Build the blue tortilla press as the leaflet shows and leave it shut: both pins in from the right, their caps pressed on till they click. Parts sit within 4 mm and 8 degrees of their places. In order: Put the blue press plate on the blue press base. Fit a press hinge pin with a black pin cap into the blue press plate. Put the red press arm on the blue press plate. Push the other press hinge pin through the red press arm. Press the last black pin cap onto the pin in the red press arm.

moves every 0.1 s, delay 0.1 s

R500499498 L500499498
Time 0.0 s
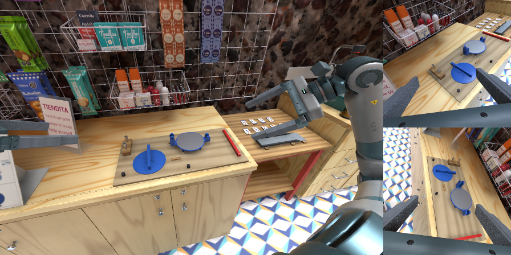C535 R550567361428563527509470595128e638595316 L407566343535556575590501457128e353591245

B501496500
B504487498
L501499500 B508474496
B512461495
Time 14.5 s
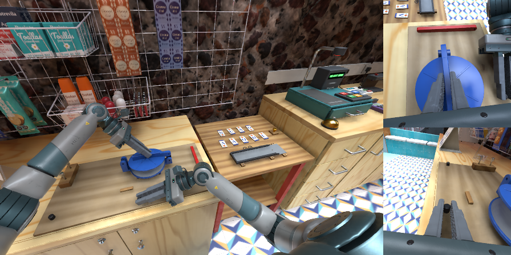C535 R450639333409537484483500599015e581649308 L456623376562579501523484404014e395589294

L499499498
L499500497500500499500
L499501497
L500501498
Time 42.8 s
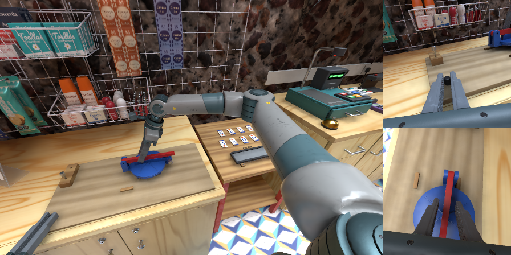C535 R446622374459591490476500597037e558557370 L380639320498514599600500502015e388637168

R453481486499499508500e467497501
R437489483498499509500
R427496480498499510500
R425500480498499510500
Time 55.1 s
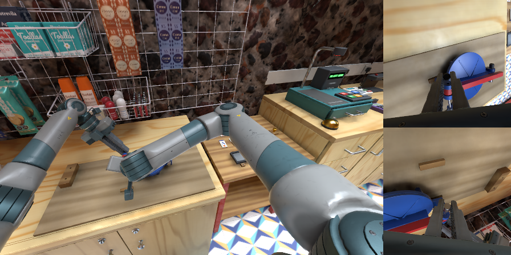C535 R429627362448566553416450480015e537570367 L427627383550586506584450520015e395586295

L508512499501500500500
L507510499
R501499496 L505506496
R502499493 L503502492
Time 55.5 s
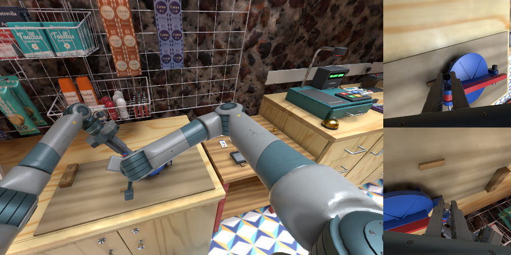C535 R429627361448566553416450480015e537570367 L429631383550586506584450520015e395589294

R503499490 L501500489
R503499488 L500499488
R503499488 L500499488
R503498489 L501499489
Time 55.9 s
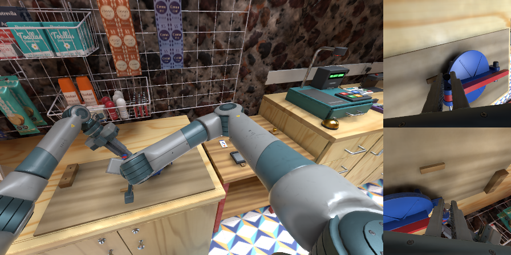C535 R430627358447566553416450479015e536571367 L429631379550586507584450520015e393592291

R503498491 L501499489
R502499492 L501499491499500500500
R501499494 L501499493
hold
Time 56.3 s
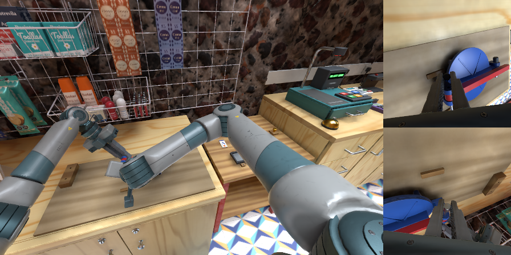C535 R430627356447566553416450480015e535571367 L429631377550586507584450520015e391594290

hold
hold
R502498499499499500500e503494501
R502497499498499499500e504492502
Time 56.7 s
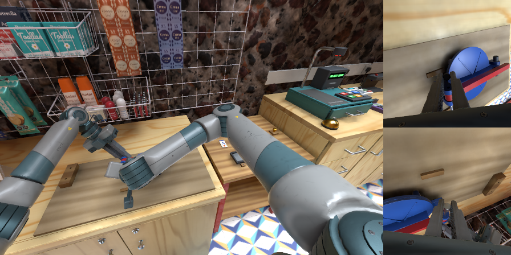C535 R430627355447566553416450479015e535571367 L430631376550586506584450520015e391594289

R502497501498499499500
R501498503
R500498505
R500498505
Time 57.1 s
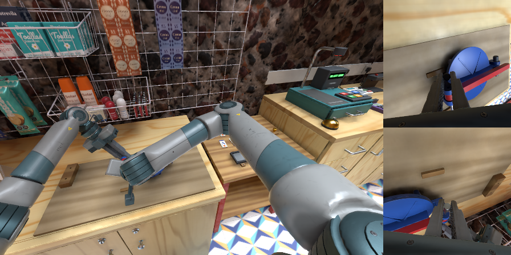C535 R430627356447568551416450479015e536569367 L430631376550586506584450520015e391594289

R500498503
hold
hold
hold
R500498503
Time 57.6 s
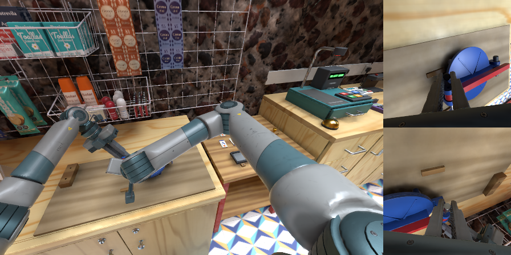C535 R430627357447568551416450480015e537569367 L430631376550586506584450520015e391594289

R500498506
R499498508
R499498508
R499498508
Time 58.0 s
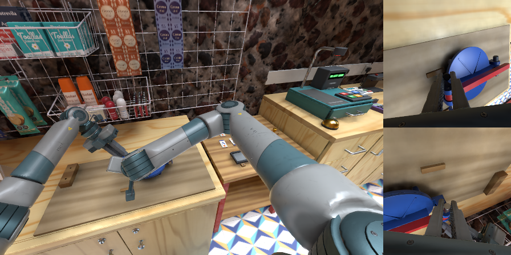C535 R430627360447568551416450480015e538568367 L430631376550586506584450520015e391594289

R500498506
R500498504
hold
hold
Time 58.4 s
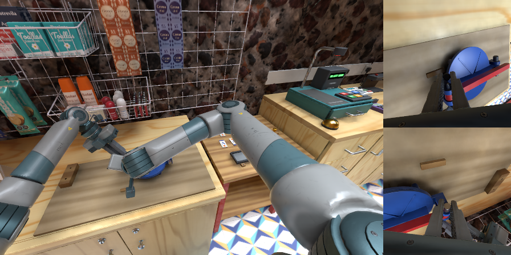C535 R429627362447568551416450480015e538568368 L430631376550586506584450520015e391594289

hold
L500499504
L497497510
L493490512
L488483508
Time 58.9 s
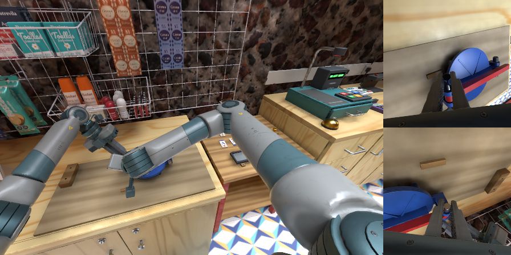C535 R429627362447568551416450480015e538568368 L429630379550586506584450520015e393591292

L483475501501500502500
L478473493502500504500
L467478479504500510500
L458488464505500515500e457501466
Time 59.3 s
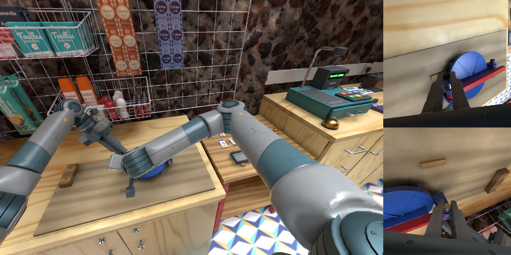C535 R429627362447568551416450480015e538568367 L422623379547588507586452519015e388586290

L453500450506500517500e449508455
L454507443505500517500
L457513440505500516500
L461516439504500516500
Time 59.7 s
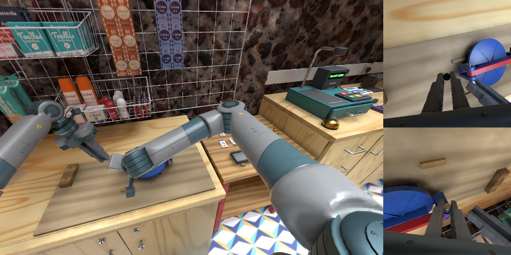C535 R429627362447568551416450480015e538568368 L407623363528595515594470517015e370590272

L463518438504500515500
L465518437504500514500
L466518437503500513500
L468518438503501512500
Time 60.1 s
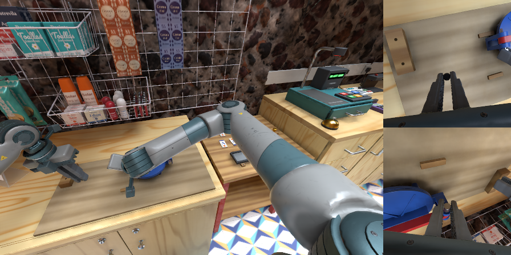C535 R429627362447568551416450480015e538568368 L393629342510597521598486516015e357594250

L471516443502501511500
L475514451501501509500
L483513467500500506500
L491513482500500503500
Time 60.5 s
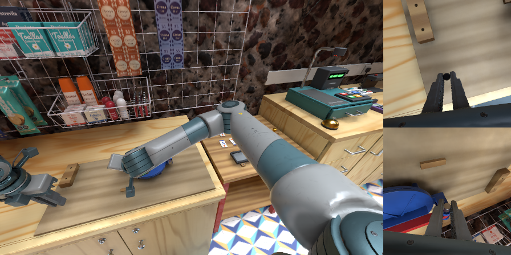C535 R429627362448568551416450480015e538568368 L383635323498597524599498515015e351595232

L497514493
L500513497
L501511499
L501507500
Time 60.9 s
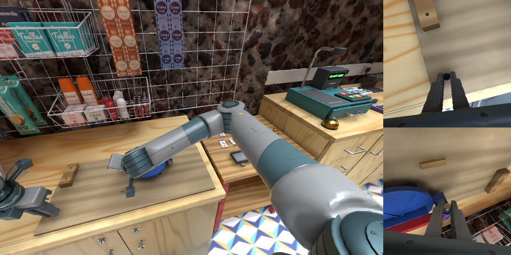C535 R429627362448568551416450480015e538568368 L381640320497597524599500515015e351596229

L501504500
hold
hold
hold
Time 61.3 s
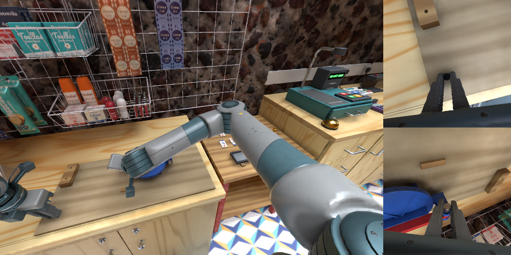C535 R429627362448568551416450480015e538568368 L381642320497597524599500515015e351597228

hold
hold
L502498499
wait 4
L501500500500500500514
L501500500500500500506
hold
hold
